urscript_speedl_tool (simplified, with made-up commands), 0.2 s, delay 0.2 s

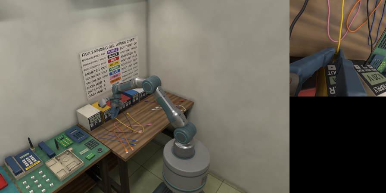R -288 1034 1409, -22 94 -26, -61 -34 -71, 10. Base. Camera 1087, -1 51 86, 100 1 0

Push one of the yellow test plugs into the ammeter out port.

speedl(in_tool([-0.024, -0.001, 0.001, -0.03, -0.03, -0.01]), a=5)
rq_move(233)
set_base([0.000, 0.000, 0.00])
